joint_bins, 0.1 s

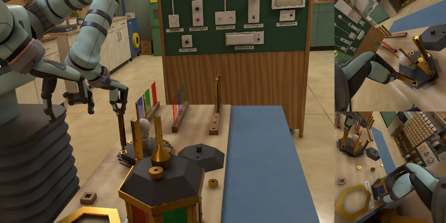R joints 122 97 -121 130 -99 41 -172, 410 -250 289, 0 0 -100, 80 60 0, 40, tips 13 3 104, 13 75 105, 5 37 62. L joints 117 23 -115 114 -117 97 -37, 369 75 166, 0 -1 -100, -41 -91 0, 0, tips 13 -29 104, 14 -45 106, 6 -38 52. Torso joints 298. Base. Camera 731 -760 491, -24 91 -35, 97 22 -8

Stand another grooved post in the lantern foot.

128 128 128 128 128 128 128 128 128 128 128 128 128 128 128 128 128 128 128 128 128 128 128 127 0 128 128 128 128 128 128 128 128 128 128 128 128 128
